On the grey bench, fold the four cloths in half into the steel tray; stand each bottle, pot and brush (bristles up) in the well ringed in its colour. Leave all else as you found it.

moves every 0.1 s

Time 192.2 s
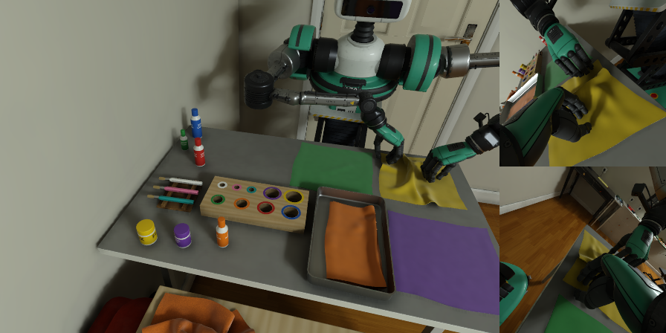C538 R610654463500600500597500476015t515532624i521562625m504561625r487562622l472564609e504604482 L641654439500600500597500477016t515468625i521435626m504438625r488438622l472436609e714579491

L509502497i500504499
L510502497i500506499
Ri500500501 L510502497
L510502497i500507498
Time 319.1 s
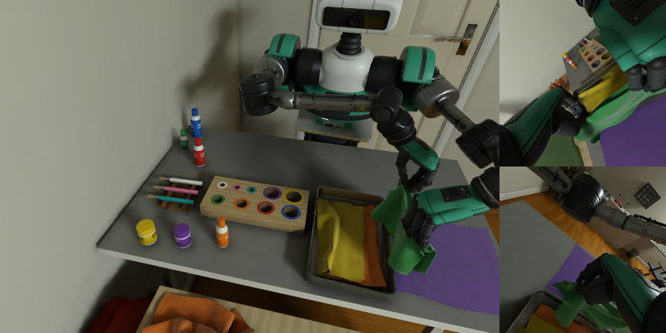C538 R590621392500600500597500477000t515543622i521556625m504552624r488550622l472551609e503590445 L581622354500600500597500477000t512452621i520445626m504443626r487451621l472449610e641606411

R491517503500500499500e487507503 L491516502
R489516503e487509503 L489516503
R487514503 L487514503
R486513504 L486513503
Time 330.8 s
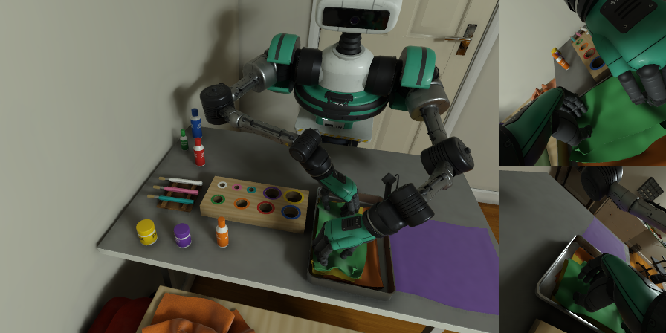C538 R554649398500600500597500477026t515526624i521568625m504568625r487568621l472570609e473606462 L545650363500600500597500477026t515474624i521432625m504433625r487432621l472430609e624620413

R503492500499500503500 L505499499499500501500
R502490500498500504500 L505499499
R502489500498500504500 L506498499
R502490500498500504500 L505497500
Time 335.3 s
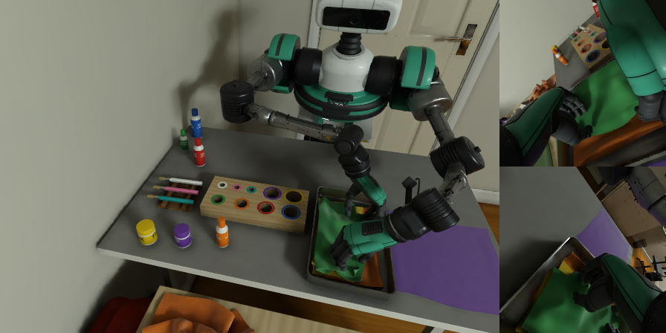C538 R566649392476596488595521478026t515526624i521568625m504568625r487568621l472570609e488599451 L555650361500600500597500477026t515474624i521432625m504433625r487432621l472430609e631619413

R500500500 L500500501
hold
R500501500 L501501500
hold
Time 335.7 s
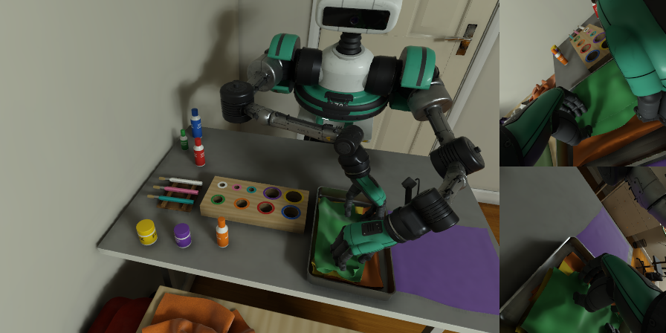C538 R566649392476596488595521478026t515526624i521568625m504568625r487568621l472570609e488599451 L555651361500600500597500477026t515474624i521432625m504433625r487432621l472430609e631620413

hold
R500500501
hold
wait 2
R499500500 L500500501
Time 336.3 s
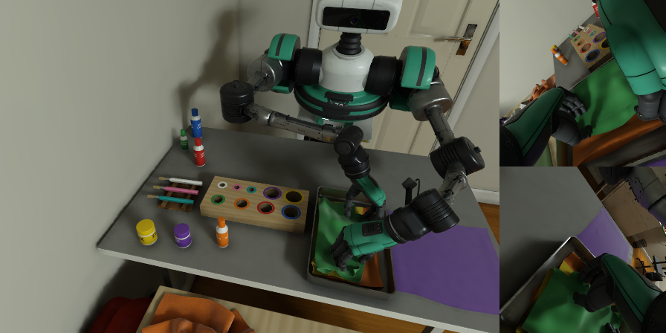C538 R566650392476596488595521478026t515526624i521568625m504568625r487568621l472570609e488599451 L555651361500600500597500477026t515474624i521432625m504433625r487432621l472430609e631620413

R499502500 L500502501
R499503500 L500503500
R499504500 L500503500
R499503499 L500503500
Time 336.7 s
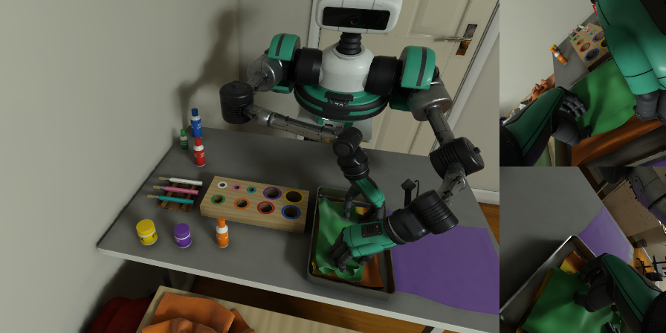C538 R566651392476596488595521478026t515526624i521567625m504568625r487568621l472570609e488599451 L555652361500600501597500477026t515474624i521432625m504433625r487432621l472430609e631620413

hold
Ri500500501 L500501500
hold
R500501500i500501501 Li500501500
R499501500500501501500
R499501500
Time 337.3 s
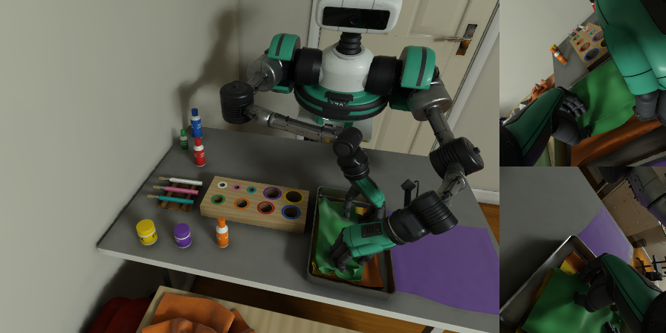C538 R566651392476596488595520477026t515526624i521566625m504568625r487568621l472570609e488599451 L555652361500600500597500477026t515474624i521433625m504433625r487432621l472430609e631620413

Ri500502501
R500501500
Ri500503500
Ri500503500
hold
Lm500499501
R500501501 Li499500501
R500500502i500503501 L500500500
R500500503
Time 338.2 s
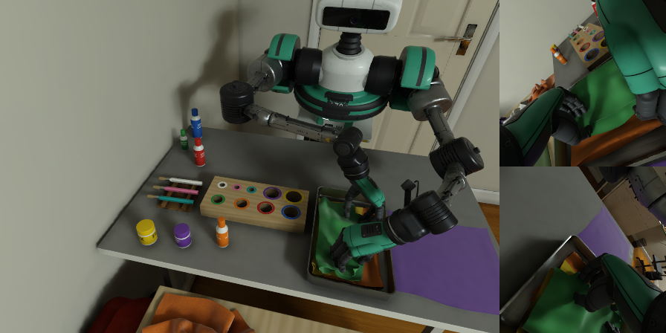C538 R566651392476596488595521477026t515526624i521567625m504568625r487568621l472570609e488599451 L555652361500600500597500477026t515474624i521433626m504433625r487432621l472430609e631620413

R501501504 L500500500
R501501505
R501501506 Li500500499
R501501507i501502500 L500500500i501500499
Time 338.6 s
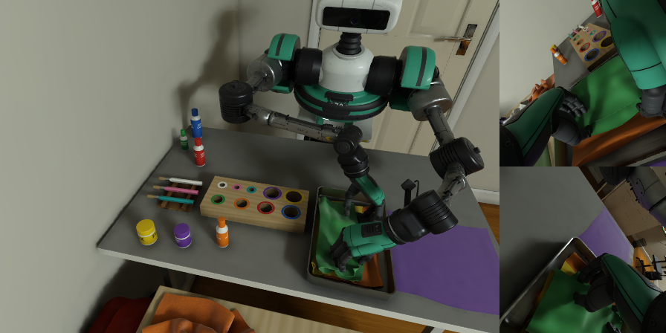C538 R566650393476596488595521477026t515526624i521568626m504568625r487568621l472570609e487599451 L555652361500600501597500477026t515474624i520433626m504433626r487432621l472430609e631620413

R501502508
R501502508 L500499500
R501501508
R500501508
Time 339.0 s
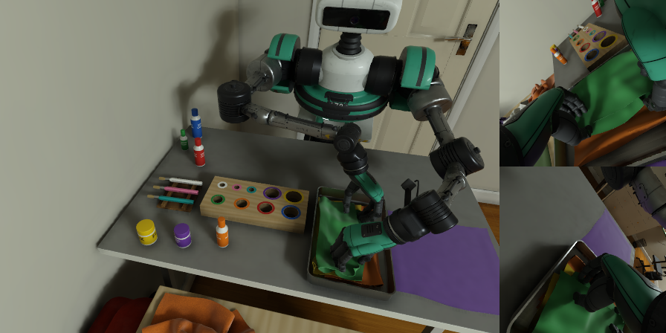C538 R567651397476596488595521477026t515526624i521568625m504568625r487568621l472570609e486599452 L555652361500600500597500477026t515474624i521433625m504433626r487432621l472430609e631620413

R500501508 L500500500
R500501509
R500502509
R500502508i500501500 Lm499499500
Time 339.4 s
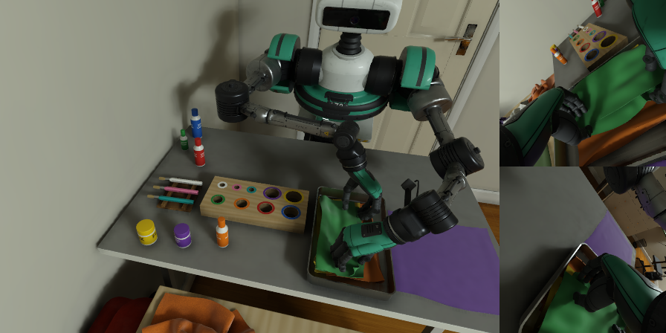C538 R567651399476596488595521477027t515526624i521568625m504568625r487568621l472570609e484599453 L555652361500600500597500477026t515474624i521433625m504433626r487432621l472430609e631620413

R501501507
R500501506
R500501504
hold
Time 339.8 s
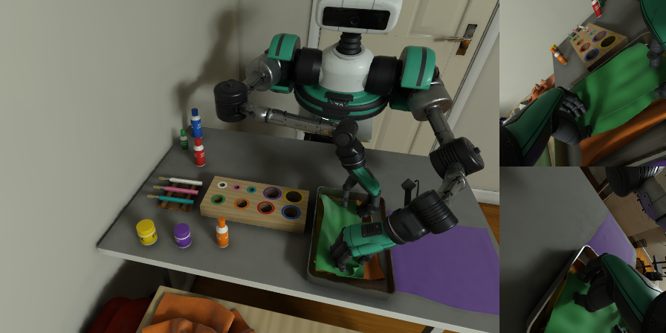C538 R567651402476596488595521477026t515526624i521567625m504568625r487568621l472570609e483599453 L555652361500600500597500477026t515474624i521433625m503432625r487432621l472430609e631620413

R500501502i501501501 Lm501500500
hold
hold
hold
R500502500 L500501499
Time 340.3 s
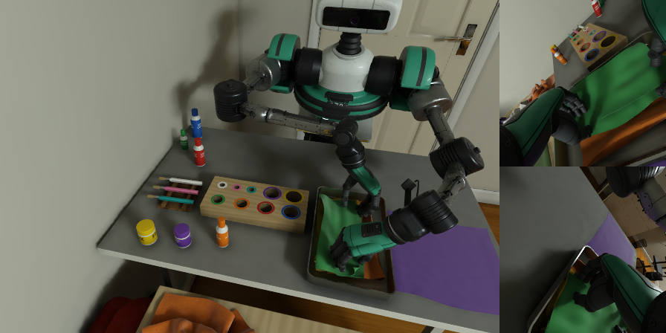C538 R567651402476596488595521477026t515526624i521567626m504568625r487568621l472570609e483599453 L555652361500600500597500477026t515474624i521433625m504433625r487432621l472430609e631620413

R500501499i501502500 L500501498
R500501497 L500500497
R500501495 L500500495m499499500
R500500494i500503501 L500500494
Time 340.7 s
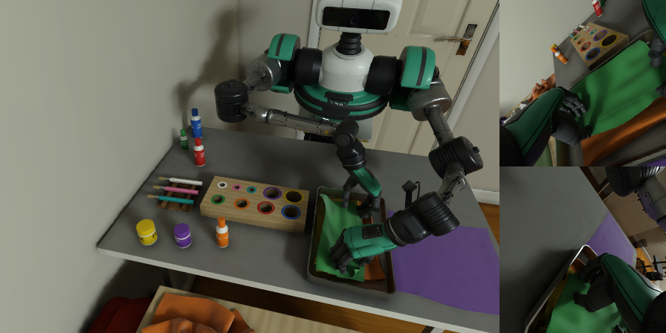C538 R567651401476596488595521477026t515526624i522566625m504568625r487568621l472570609e484600453 L555652359500600500597500477026t515474624i521433625m504433625r487432621l472430609e630620413

R501500494 L500501494
R501500495 L500501495
R501501496 L500500496
R500501497i500502500 L501500497
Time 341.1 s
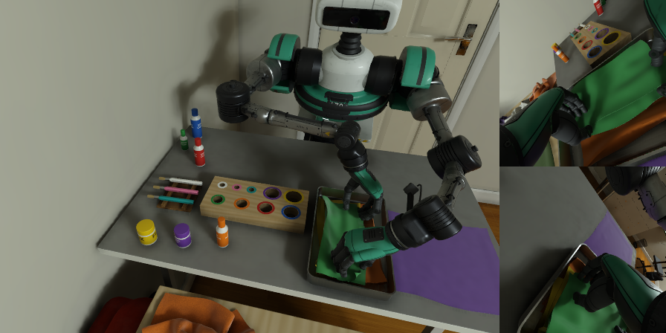C538 R567651399476596488595521477026t515526624i521567626m504568625r487568621l472570609e485600452 L555652357500600500597500477026t515474624i521433625m504432625r487432621l472430609e628619413

Ri499502500
Lm500500501
R500500499
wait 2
R500498500 L500498500
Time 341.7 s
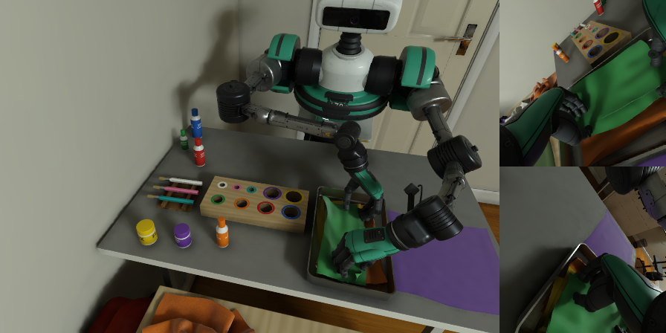C538 R567651399476596488595521477026t515526624i521568625m504568625r487568621l472570609e485600452 L555652357500600500597500477026t515474624i521433625m504433625r487432621l472430609e628618412

R500494500 L500495500
R500490500i501501501 L500490500
R500486500i501499500 L500486500
R500483500 L500482500
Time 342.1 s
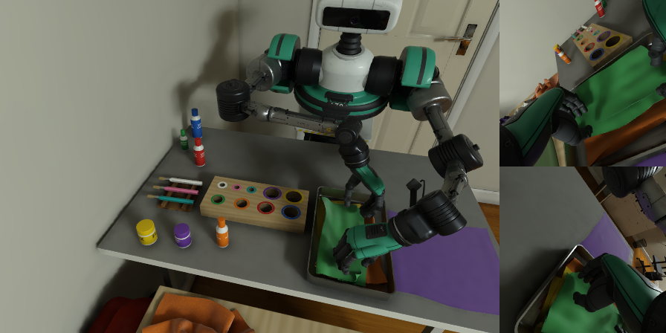C538 R567647399476596488595521477027t515526624i521569626m504568625r487568621l472570609e485598452 L555649357500600500597500477026t515474624i521433625m504432626r487432621l472430609e628617412

R501481500 L501481500
R504481499500500498500 L504481500
R506483498501500497500 L507483499
R509486496503500495500 L511485498
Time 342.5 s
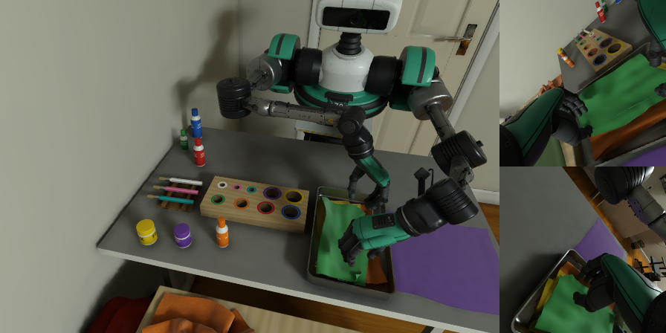C538 R569640398478597488595519477027t515526624i521568626m504568625r487568621l472570609e486596452 L557641357500600500597500477026t515474624i521433625m504432626r487432621l472430609e628614411

R512488496504500493500 L514487496
R514490495504501492500 L517489496
R514490495504501492500 L518489496
R515490495504500493500 L518489496
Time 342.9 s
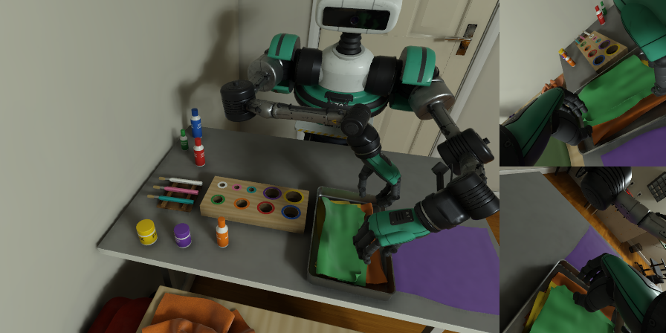C538 R575635396489599495597509477027t515526624i521568626m504568625r487568621l472570609e489597450 L564636355500600500597500477026t515474624i521433625m504432626r487432621l472430609e632612411

R514490495503500493500 L518490496499501500500
R513492496503501493500 L516491497
R510493497503501494500e505500498 L513492497
R508495498502500496500 L509494498
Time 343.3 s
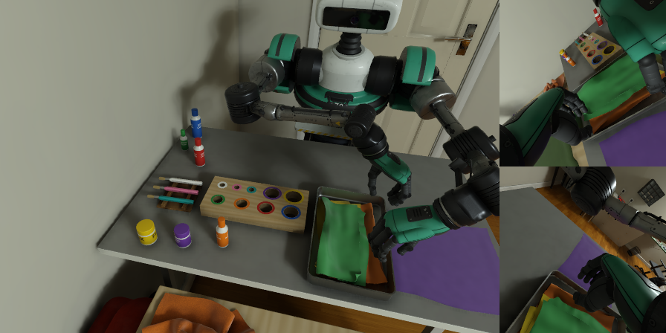C538 R580632395498600499597502477027t515526624i521568626m504568625r487568621l472570609e492598449 L570632353500600499597500476026t515474624i521433625m504432626r487432621l472430609e635611411

R505496498501500497500 L507495498
R503498499
hold
hold
hold
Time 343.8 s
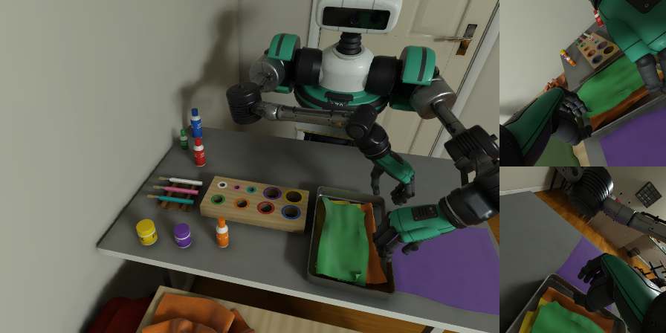C538 R581631394500600500597500477027t515526624i521568626m504568625r487568621l472570609e493598448 L572631353500600499597500476026t515474624i521433625m504432626r487432621l472430609e635610411

hold
R504501499t500497500i500502500m500503500r500503500l500503500 L504501500t500503500i500497500m500497499r500497500l500497500
R509501499t500492500i500508500m500508500r500508500l500508500 L508501499t500509500i500491500m500492499r500492500l500491500
R515502498500501500500t500488500i500512500m500512500r500512500l501510500 L514502497t500512500i500488500m500488500r500488500l500488500
R519502496l500509500 L518502496501501501500
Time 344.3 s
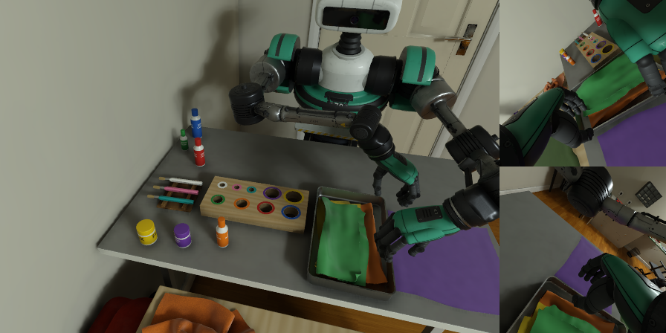C538 R585631394500600500597500477041t515519624i522575626m504575625r487576621l472577609e496598447 L574632352500600499597500476041t515481624i521425625m504425625r487424621l472422609e637610411

R524503495500502500500 L523503494
R528504495500502500500 L526504493500502500500
R531504495500502500500e525494494 L528504493500502500500
R531504494500502500500e525486495 L529504493500502500500
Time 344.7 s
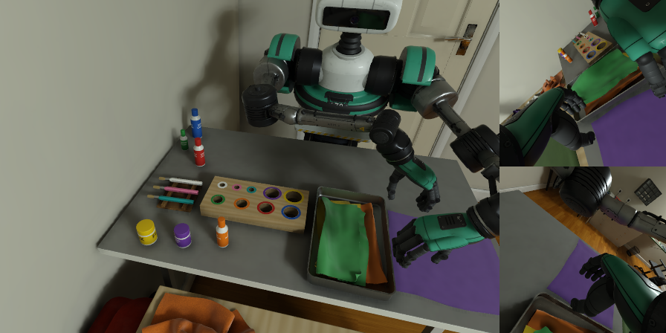C538 R595633391500600501597500474051t515514624i522580626m504580625r487580621l472582609e506598444 L584634350500600500597501474050t515486624i521421625m504420625r487420621l472418609e640610411

R530504494499502500500e525481496 L529504493500502500500
R530504494499502500500e527486497 L528505493500502500500
R529506495499502499500e527495498 L527506494
R527509495500502499500e527502499 L524509495501502500500
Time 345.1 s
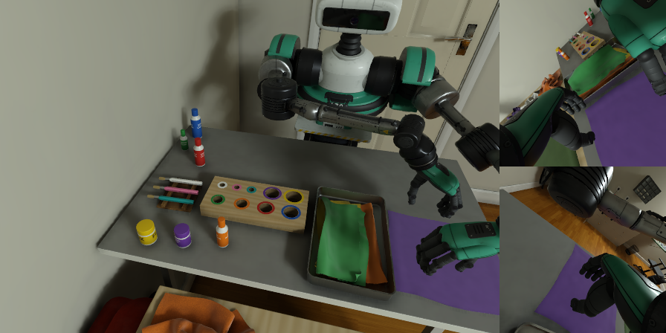C538 R608635389500600500596500472051t515514624i522580626m504580625r487580621l472582609e517592443 L596636346499600500596501472051t515486624i521421625m504420625r487420621l472418609e643609412

R523512495 L521513495
R521517496 L518518495
R517521497499501500500 L515522496
R515524498 L512524497
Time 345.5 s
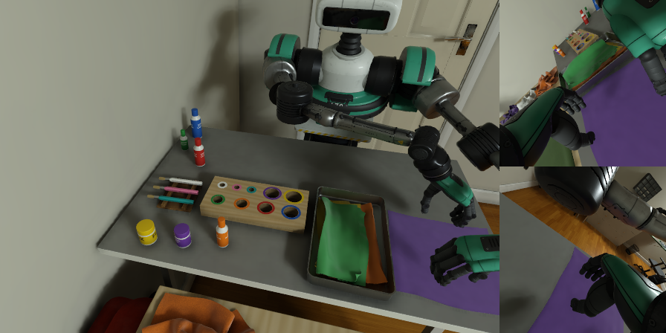C538 R616641387500600501596500471051t515514624i522580626m504580625r487580621l472582609e527595443 L603642345499600501596501470051t515486624i521421625m504420625r487420621l472418609e644609412

R512523499 L509522498
R509519499 L507519498
R506514499 L505515499
R504511500 L503510499
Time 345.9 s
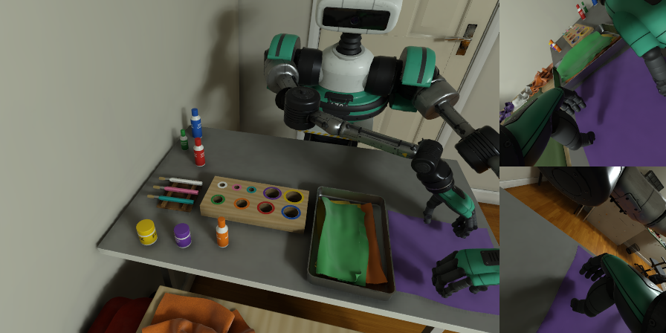C538 R620650386500600500595500470051t515514624i522580626m504580625r487580621l472582609e532600444 L607651343499600501596501470051t515486624i521421625m504420625r487420621l472418609e644612413

R502506500 L502505500
hold
hold
L500499500
hold
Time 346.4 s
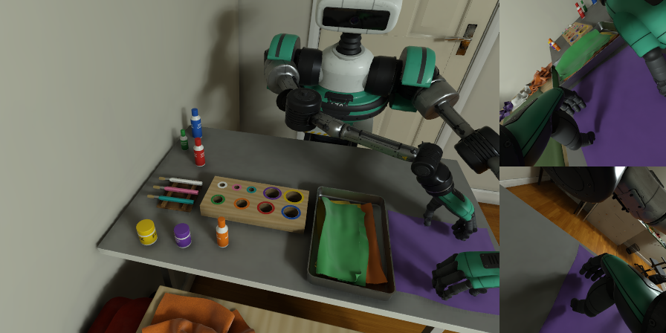C538 R621652386500600500595500470051t515514624i522580626m504580625r487580621l472582609e533601444 L608653343499600501596501471051t515486624i521421625m504420625r487420621l472418609e644612413

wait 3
R500500500 L500500500
R500502500 L500502500
R500503501 L500503500
R500503501 L500503501
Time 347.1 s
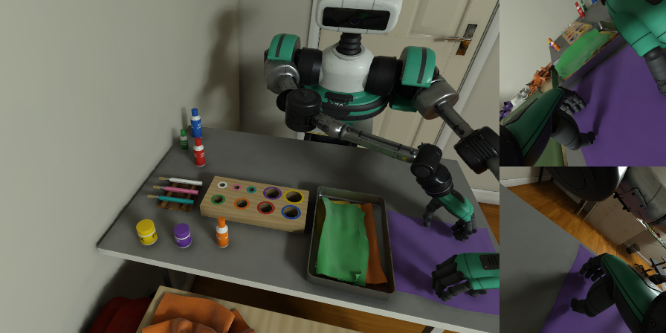C538 R621653386500600500595500470051t515514624i522580626m504580625r487580621l472582609e533601444 L608654343499600501596501470051t515486624i521421625m504420625r487420621l472418609e644612413

R500503500 L500503501
R500503500 L500503501
R501503500 L500503500
R500503500i499500500 L500503500
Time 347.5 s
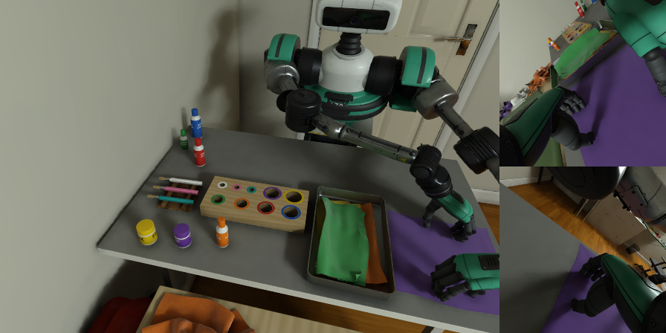C538 R621654386501600500595499470051t515514624i521580625m504580625r487580621l472582609e533602444 L607654343499600501596501471051t515486624i521421625m504420625r487420621l472418609e644613413

L500503500500500500500
R500503500
L501504500
Rm501500500 Lm501499500
R500503500t501501500 Lt500499500
hold
L500503500
hold
Rt502501501m500501501
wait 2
Rt502501500 Lt501498501m500499501
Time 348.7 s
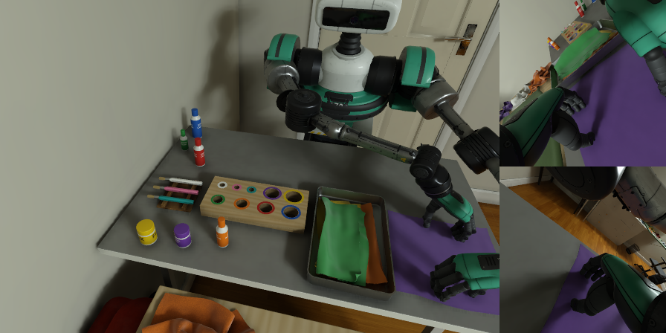C538 R621654386500600500595500470051t514514625i521580625m504580625r487580621l472582609e533602444 L607654343499600500596501471051t515487624i521421625m504420625r487420621l472418609e644613413

Ri501500500 Li499499501
R500503500
hold
Rt502501500 Li500501500
L500504500500500500500i501501499
Rt503501500m499501500
